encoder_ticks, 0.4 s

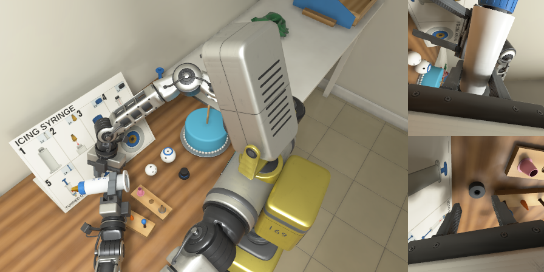R joints 97 -7 -123 59 -48 53 127, 479 112 936, -8 31 -95, -97 -24 1, 58. L joints 47 74 -86 122 59 29 -83, 407 132 1043, 58 -81 9, 6 15 99, 45. Torso joints 471. Base. Camera -20 452 1915, 26 -55 -79, -86 -50 6
3148,1968,645,2723,1497,2653,3489,58,2581,2888,1065,3437,2715,2383,1104,45,471,0,0,2048

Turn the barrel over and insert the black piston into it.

3128,1973,646,2728,1492,2630,3472,58,2533,2891,1093,3440,2995,2472,1301,35,471,0,0,2048
